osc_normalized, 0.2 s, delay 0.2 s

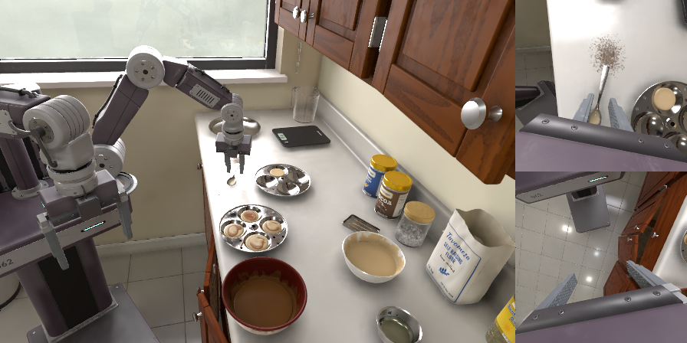R 404 45 172, 0 0 -100, 0 100 0, 110. L 190 564 32, -17 19 -97, 75 66 0, 34. Camera 928 -41 652, -60 58 -55, 67 74 5

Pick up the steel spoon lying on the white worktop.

[0.000, 0.000, 0.000, 0.000, 0.000, 0.000, -1.00, -0.005, 0.000, 0.000, 0.000, 0.000, 0.000, 0.38]
